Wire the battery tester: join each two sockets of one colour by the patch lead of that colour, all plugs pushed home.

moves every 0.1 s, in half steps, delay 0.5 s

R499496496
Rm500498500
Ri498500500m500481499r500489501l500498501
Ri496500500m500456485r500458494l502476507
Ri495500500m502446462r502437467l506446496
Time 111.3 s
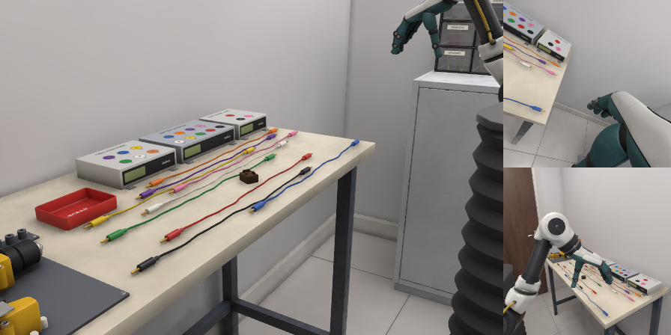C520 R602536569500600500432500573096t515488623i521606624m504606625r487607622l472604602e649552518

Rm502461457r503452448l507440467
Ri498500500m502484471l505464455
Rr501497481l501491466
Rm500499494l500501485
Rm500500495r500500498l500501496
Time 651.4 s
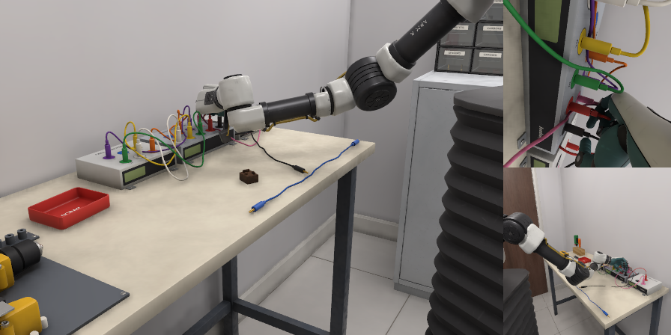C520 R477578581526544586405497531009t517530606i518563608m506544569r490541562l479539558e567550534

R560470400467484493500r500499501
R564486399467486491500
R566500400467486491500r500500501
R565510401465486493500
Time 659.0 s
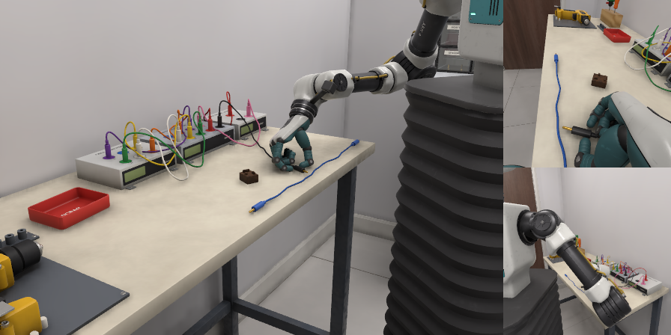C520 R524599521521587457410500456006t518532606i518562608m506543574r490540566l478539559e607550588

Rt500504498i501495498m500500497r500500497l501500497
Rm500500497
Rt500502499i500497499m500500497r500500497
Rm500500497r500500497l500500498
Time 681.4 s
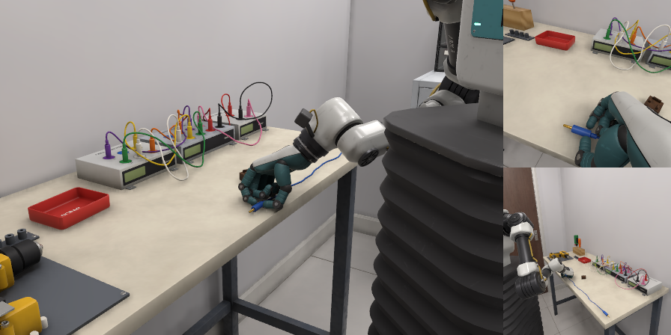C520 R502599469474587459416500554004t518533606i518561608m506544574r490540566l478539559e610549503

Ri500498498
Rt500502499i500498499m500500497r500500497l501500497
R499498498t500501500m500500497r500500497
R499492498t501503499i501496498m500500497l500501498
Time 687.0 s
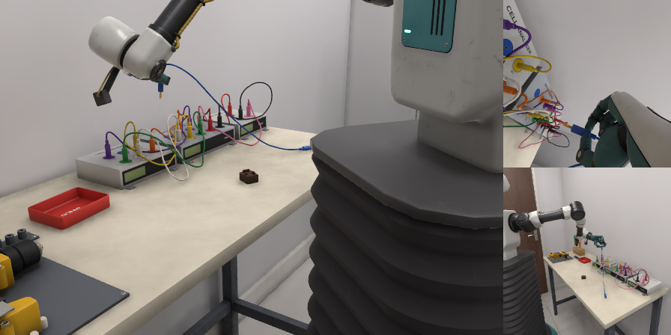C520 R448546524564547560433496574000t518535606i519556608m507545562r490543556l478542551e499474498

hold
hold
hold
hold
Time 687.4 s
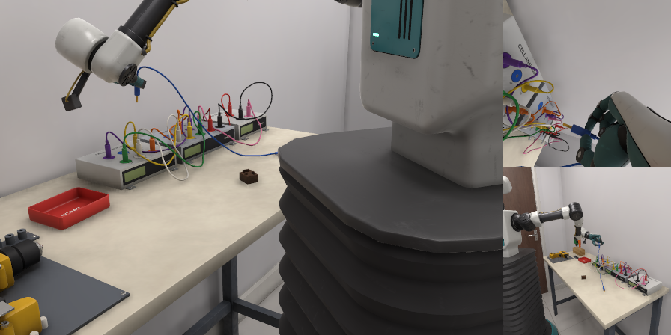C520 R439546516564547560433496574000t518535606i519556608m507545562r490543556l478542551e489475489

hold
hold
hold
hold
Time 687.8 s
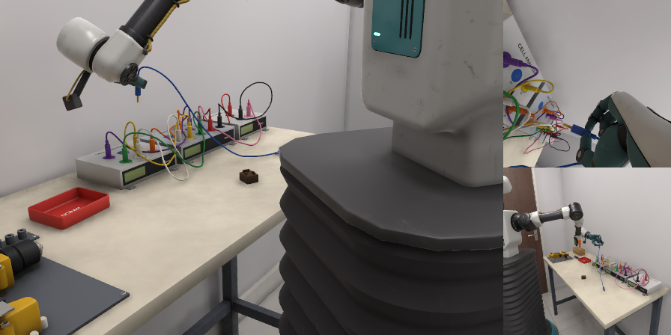C520 R440546517564548560433496574000t518535606i519556608m507545562r490543556l478542551e488475489

R495510503
R488528507
R478546513
R472558519t500507497i502492495
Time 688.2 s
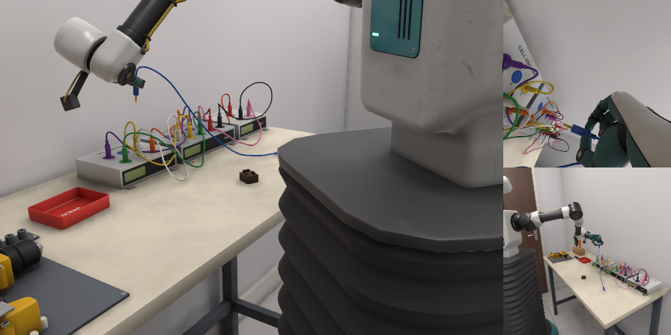C520 R439546516564547560433496574000t518535606i519556608m507545562r490543556l478542551e488474488

R469566523t500508496i502491494
R469568523t500509495i502490493
R477548515t500511495i502488493
R490522506t501512494i503487492
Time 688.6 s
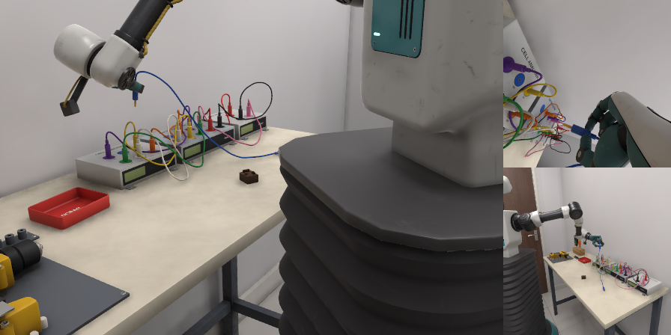C520 R437550518564547560433496574000t518535606i519556608m507545562r490543556l478542551e484473486

Rt501513493
Rt500509496i502490494
Rt500505498i501494496
hold
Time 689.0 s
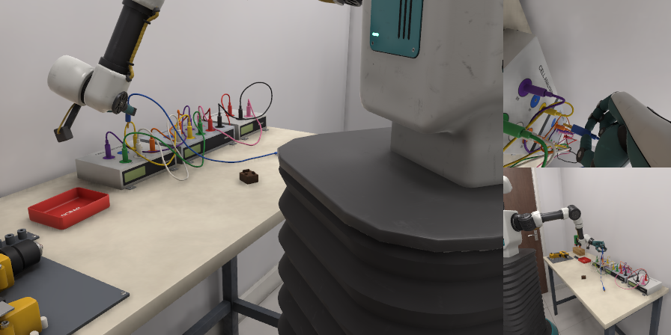C520 R431564522565547560433496575000t518535606i519556608m507545562r490543556l478542551e471476474

hold
hold
hold
R504494499
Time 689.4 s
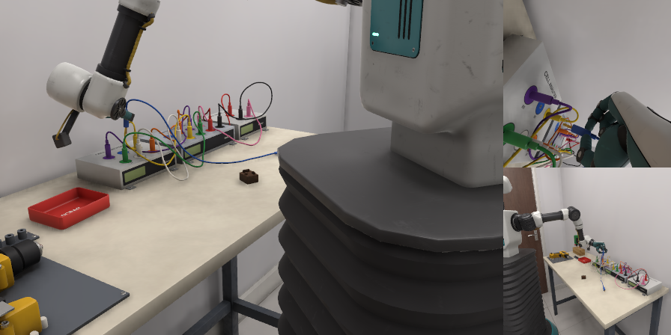C520 R430565523564547560433496574000t518535606i519556608m507545562r490543556l478542551e468478471

hold
R505494497
hold
hold
hold
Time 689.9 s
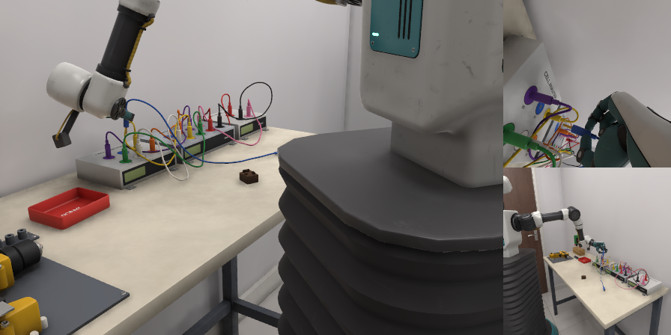C520 R430565523564547560433496574000t518535606i519556608m507545562r490543556l478542551e468478471

hold
R502494499
Re508508510
hold
Re515516521
R502492501e521516524
R504496499e524526527
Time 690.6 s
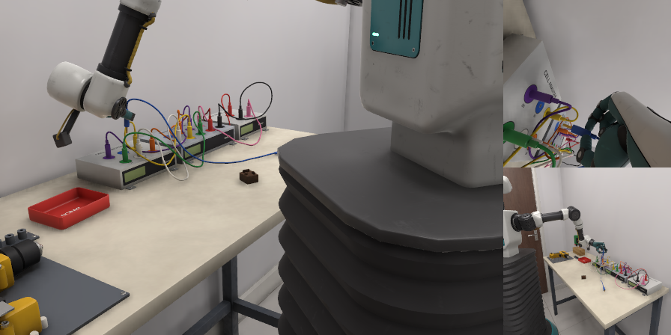C520 R430565522564547560433496574000t518535606i519556608m507545562r490543556l478542551e469478471

Re525526529
Re527532530
Re531538533
Re533544533
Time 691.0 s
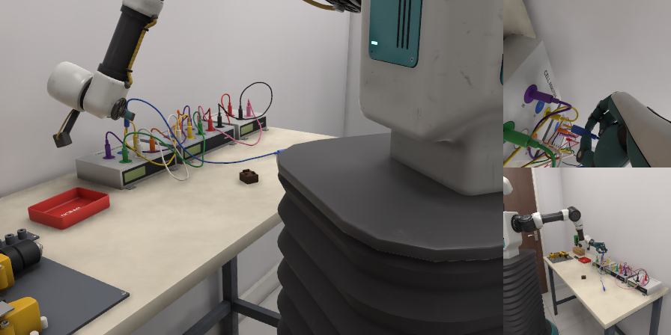C520 R430565522564548560433496574000t518535606i519556608m507545562r490543556l478542551e470479473

Re534550534
Re536556534
Re536564534
Rt500506497i501493495e535572532
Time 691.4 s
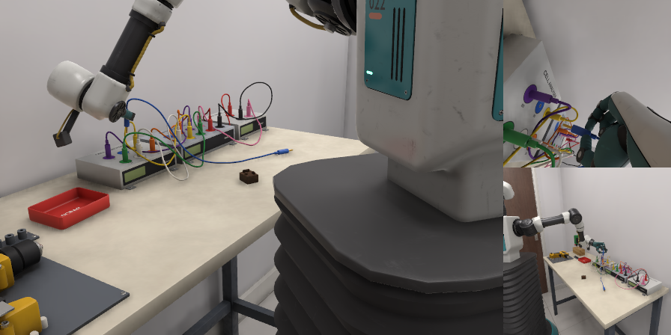C520 R430565522564548560433496574000t518535606i519556608m507545562r490543556l478542551e475484479

Rt500505498i501493496e534578530
Rt501507497i502492495e532582527
Rt501508496i502491494e527584522
Rt501510495i502490493e522584518
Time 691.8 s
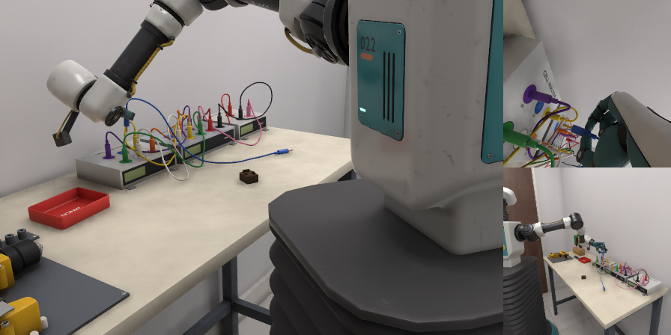C520 R430565522564548560433496574000t518535606i519556608m507545562r490543556l478542551e482493486

Rt500508496i501491494e517582513
R504498499t500509496i502490494e514578510
Rt500508497i502491495e509570506
Rt500509496i502490494e505556503
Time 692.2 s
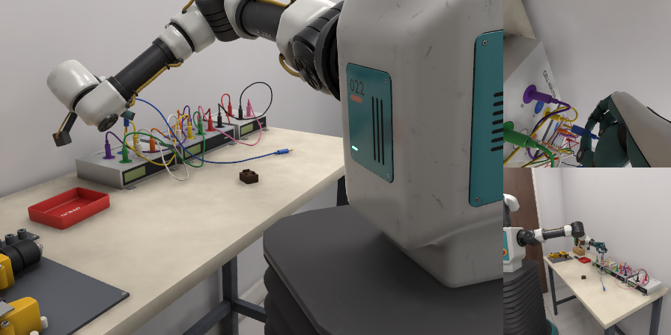C520 R430565522564548560433496574000t518535606i519556608m507545562r490543556l478542551e489508492

R504498499t500505498i501493496e504540501
Re502524501
R504498499
hold
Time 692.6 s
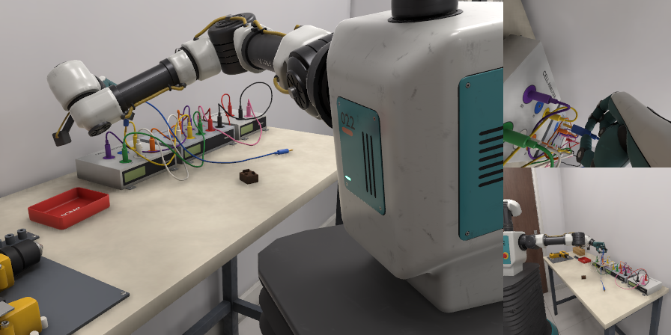C520 R430565522564548560433496574000t518535606i519556608m507545562r490543556l478542551e493525495

hold
R497500503
R490504506503500497500
R485506509503500495500t500506497
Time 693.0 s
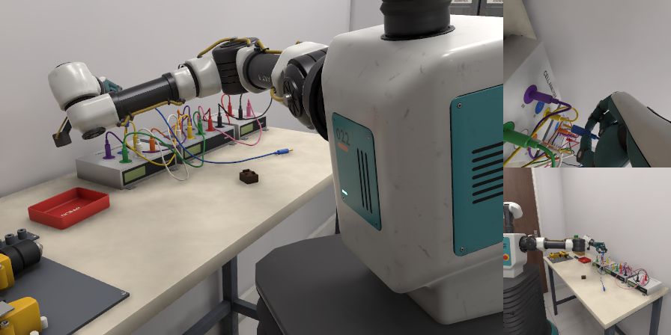C520 R430565522564547560433496574000t518535606i519556608m507545562r490543556l478542551e494534495

R484508506t501508497i502491495
R488510505501500498500t501509496i502490494
R496514501t501508496i502491494
R500516500t500506497i501493495
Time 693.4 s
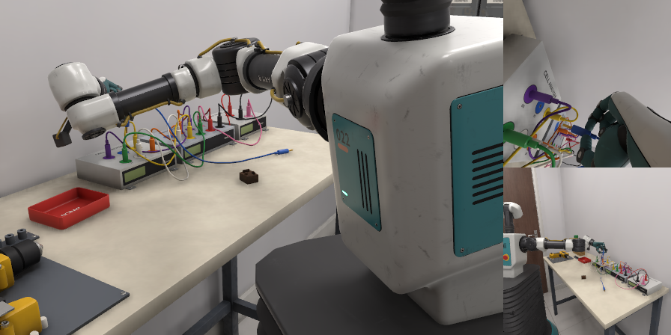C520 R430565523564547560433496574000t518535606i519556608m507545562r490543556l478542551e494533495

R502514499
R502512499
R504514499
R504514499
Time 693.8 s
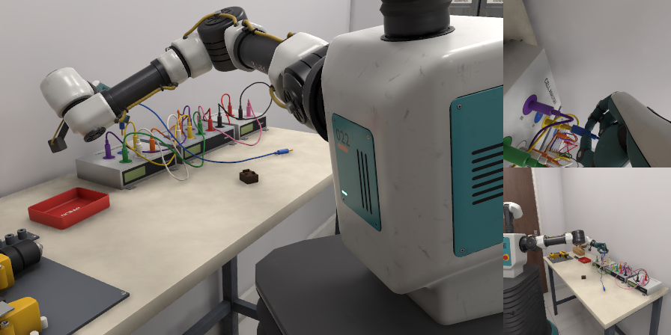C520 R427567524566544561433496574000t518535606i519556608m507545562r490543556l478542551e488520492

R502510499
R502504499
hold
hold
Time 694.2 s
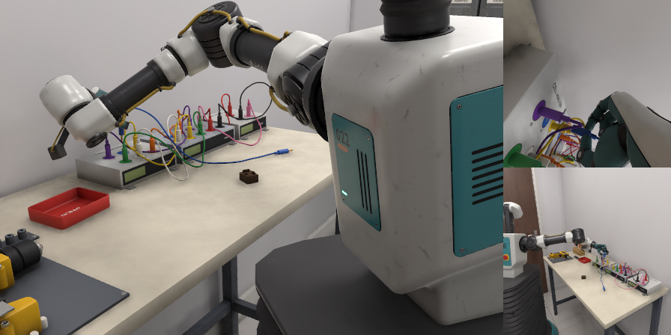C520 R426571524566544561433496574000t518535606i519556608m507545562r490543556l478542551e486518491

hold
hold
hold
hold
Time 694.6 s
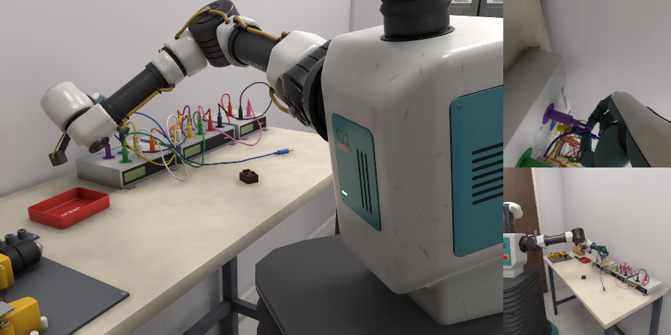C520 R426573525566544561433496574000t518535606i519556608m507545562r490543556l478542551e485518490

hold
R502502499
R503508497
R503512497
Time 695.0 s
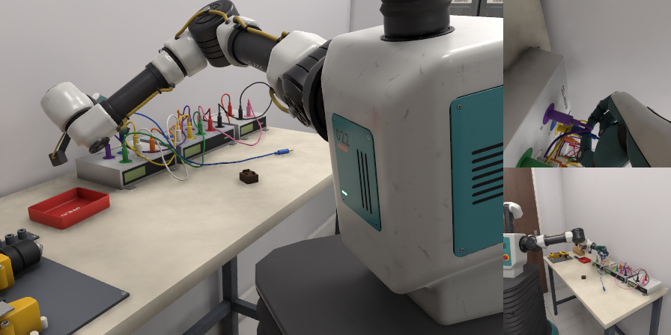C520 R426573525566544561433497574000t518535606i519556608m507545562r490543556l478542551e485518490

R503510497498500499500
R502508499
R502506499
R502506499
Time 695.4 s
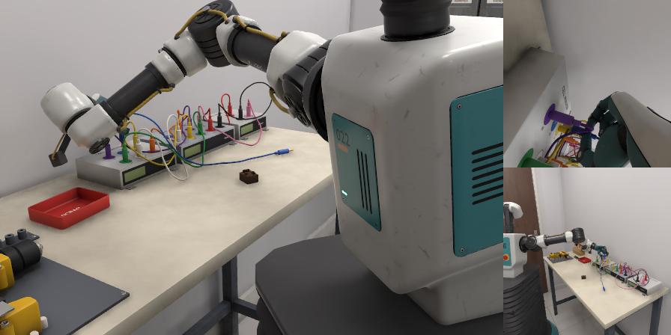C520 R426574525566544561433497574000t518535606i519556608m507545562r490543556l478542551e485518490

R502506499
hold
hold
Rt501509496i502491496
